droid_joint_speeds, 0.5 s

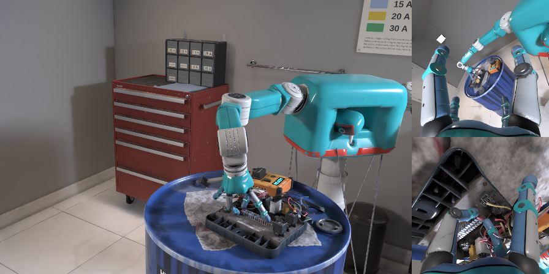R joints 64 76 -62 49 -76 98 42, 458 -594 907, -15 21 -97, -54 80 26, 16, tips 0 -13 122, 87 0 116, 0 16 123, -88 0 115. L joints 65 28 -14 89 -55 81 -129, 423 37 1200, -38 -92 -10, -92 38 4, 126, tips 0 73 123, 73 0 123, 0 -73 123, -73 0 123. Torso joints 397. Camera 1312 -923 1397, -92 24 -30, 24 97 4

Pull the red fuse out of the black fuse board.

[0.00, 0.03, 0.00, 0.09, -0.01, -0.02, 0.03, 0.84, 0.000, 0.000, 0.000, 0.000, 0.000, 0.000, 0.000, 0.000, 0.000, -0.001, 0.000, 0.000, 0.00, 0.00, 0.00, 0.00, 0.00, 0.00, 0.00, 0.00, 0.000, 0.000, 0.000, 0.000, 0.000, 0.000, 0.000, 0.000, 0.000, 0.000, 0.000, 0.000, 0.000]
